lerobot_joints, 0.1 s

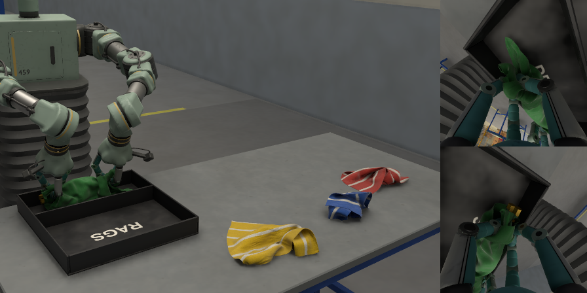R joints 87 -2 -114 32 -102 120 -12, 556 -67 56, -42 -5 -91, -91 -3 42, 10, tips 0 -22 145, 0 2 144, -15 4 144. L joints 86 9 -106 45 -102 115 -2, 551 96 55, -41 -6 -91, 91 3 -42, 3, tips 0 10 147, 1 -4 146, -12 -7 142. Torso joints 394. Base. Camera 1875 -304 655, -82 47 -34, 48 87 4
{"right_j1.pos": 87.0, "right_j2.pos": -2.1, "right_j3.pos": -113.7, "right_j4.pos": 32.2, "right_j5.pos": -102.3, "right_j6.pos": 120.5, "right_j7.pos": -11.8, "right_grip.pos": 7, "right_thumb_x.pos": 0.0, "right_thumb_y.pos": -22.4, "right_thumb_z.pos": 144.6, "right_index_x.pos": -0.4, "right_index_y.pos": 1.8, "right_index_z.pos": 143.8, "right_middle_x.pos": -14.6, "right_middle_y.pos": 4.1, "right_middle_z.pos": 144.2, "left_j1.pos": 86.5, "left_j2.pos": 8.7, "left_j3.pos": -106.0, "left_j4.pos": 45.1, "left_j5.pos": -102.2, "left_j6.pos": 114.9, "left_j7.pos": -1.6, "left_grip.pos": 2, "left_thumb_x.pos": 0.0, "left_thumb_y.pos": 10.4, "left_thumb_z.pos": 146.8, "left_index_x.pos": 0.7, "left_index_y.pos": -4.1, "left_index_z.pos": 146.5, "left_middle_x.pos": -11.7, "left_middle_y.pos": -6.6, "left_middle_z.pos": 141.8, "t1.pos": 394.4, "forward.pos": 0.0, "left.pos": 0.0, "turn_left.pos": 0.0}

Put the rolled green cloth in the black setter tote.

{"right_j1.pos": 86.7, "right_j2.pos": -2.1, "right_j3.pos": -113.5, "right_j4.pos": 32.1, "right_j5.pos": -102.3, "right_j6.pos": 119.9, "right_j7.pos": -11.4, "right_grip.pos": 9, "right_thumb_x.pos": 0.0, "right_thumb_y.pos": -1.7, "right_thumb_z.pos": 134.3, "right_index_x.pos": -24.9, "right_index_y.pos": -14.6, "right_index_z.pos": 120.0, "right_middle_x.pos": 12.7, "right_middle_y.pos": -7.2, "right_middle_z.pos": 125.2, "left_j1.pos": 86.2, "left_j2.pos": 8.8, "left_j3.pos": -105.9, "left_j4.pos": 45.3, "left_j5.pos": -102.3, "left_j6.pos": 114.3, "left_j7.pos": -1.2, "left_grip.pos": 16, "left_thumb_x.pos": 0.0, "left_thumb_y.pos": -15.6, "left_thumb_z.pos": 129.2, "left_index_x.pos": -27.9, "left_index_y.pos": 15.7, "left_index_z.pos": 118.1, "left_middle_x.pos": 8.4, "left_middle_y.pos": 5.2, "left_middle_z.pos": 128.6, "t1.pos": 394.6, "forward.pos": 0.0, "left.pos": 0.0, "turn_left.pos": 0.0}
